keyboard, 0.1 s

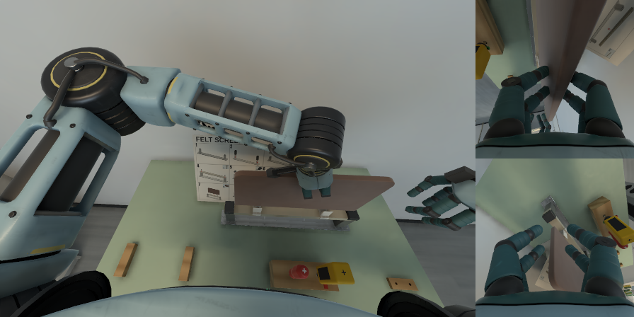R 440 368 150, -14 98 11, -62 0 -79, 35, tips 18 -25 131, 19 26 132, -19 25 131, -19 -25 131. L 189 353 211, 37 90 24, -5 -24 97, 11, tips 18 13 129, 19 -14 131, -19 -14 131, -19 13 130. Base. Camera 678, 0 78 63, 100 0 0

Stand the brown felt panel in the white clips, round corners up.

L> f1 w2 x11
